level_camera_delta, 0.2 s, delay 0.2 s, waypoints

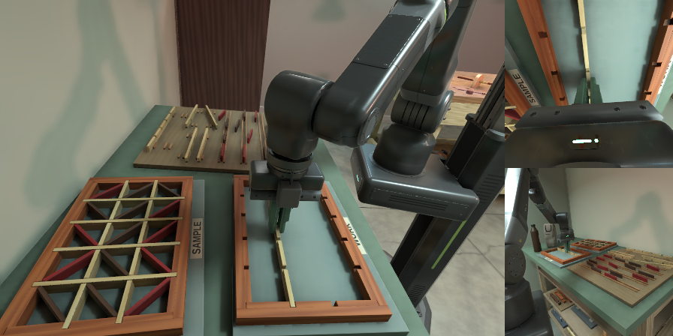R 72 335 351, 0 100 0, 100 0 7, 5. Camera 368, 4 53 85, 100 -8 0

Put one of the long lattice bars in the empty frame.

R500500500500500500511
